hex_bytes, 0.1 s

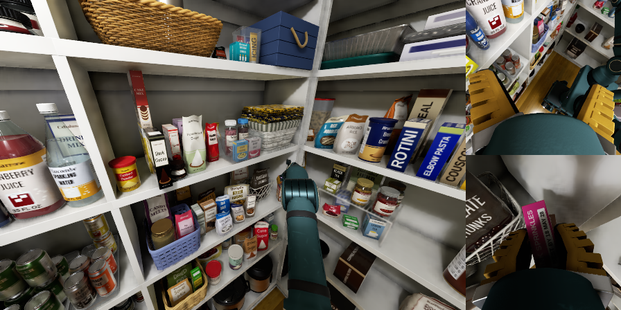R 309 504 814, 1 72 69, 100 -4 3, 30. L -444 125 67, 40 64 65, 87 -5 -49, 87. Camera 659, 0 38 93, 100 0 0

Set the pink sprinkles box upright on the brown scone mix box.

81481681B7C880982EB58800800800800800800009
